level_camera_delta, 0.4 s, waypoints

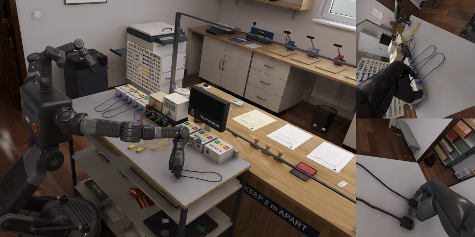R 97 1066 1287, 0 100 0, -8 0 -100, 19, tips 15 23 124, 15 71 126, 7 43 74, -10 41 66, -22 39 59. L -530 867 2100, 25 94 23, -67 0 74, 20, tips 15 -22 125, 15 -71 126, 6 -43 74, -10 -40 66, -21 -39 59. Base. Camera 1941, 4 49 87, 100 -9 0

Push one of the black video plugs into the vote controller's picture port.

R500500500500500500489t499507500i500490500m500500500r500500500l501500499 L500500500500500500501t500500500i500501500m500500500r500500500l501500499 B500500500
